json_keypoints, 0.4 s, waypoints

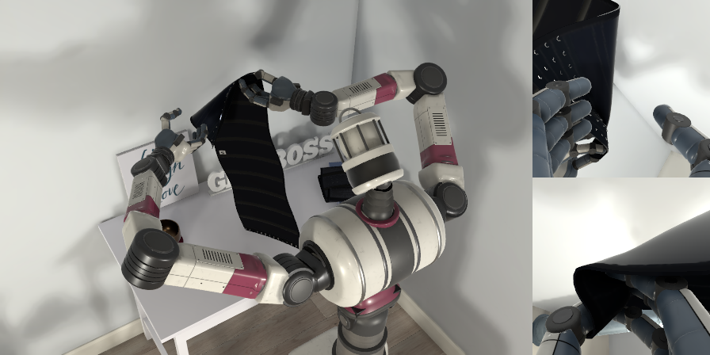R 559 58 1469, 85 53 8, -4 20 -98, 0, tips 0 -2 144, 23 -6 143, 0 13 150, -23 -9 141. L 581 235 1385, 64 -77 -2, 58 46 67, 60, tips 0 41 145, 23 -37 146, 0 -37 146, -23 -37 146. Camera -673 724 2370, 64 -38 -67, -52 -85 -2
{"right": {"points": [457.2, -5.4, 1459.7, 559.1, 55.9, 1478.8, 558.3, 59.9, 1459.2], "thumb": [0.0, -2.3, 143.5], "index": [23.0, -5.5, 143.1], "middle": [0.0, 13.0, 149.6], "ring": [-23.0, -9.3, 140.6]}, "left": {"points": [504.2, 327.2, 1387.1, 603.7, 253.4, 1412.1, 557.9, 216.4, 1358.5], "thumb": [0.0, 40.6, 144.8], "index": [23.0, -36.7, 146.4], "middle": [0.0, -36.7, 146.4], "ring": [-23.0, -36.7, 146.4]}}

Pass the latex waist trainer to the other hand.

{"right": {"points": [457.9, 6.8, 1501.5, 564.1, 59.4, 1522.8, 563.5, 64.7, 1503.5], "thumb": [0.0, 17.8, 130.5], "index": [23.0, -11.0, 140.3], "middle": [0.0, -10.1, 140.1], "ring": [-23.0, -9.6, 140.4]}, "left": {"points": [475.8, 286.2, 1401.9, 579.6, 224.7, 1432.3, 544.9, 183.0, 1394.5], "thumb": [0.0, 33.0, 144.8], "index": [23.0, -30.1, 146.4], "middle": [0.0, -30.1, 146.4], "ring": [-23.0, -30.1, 146.4]}}
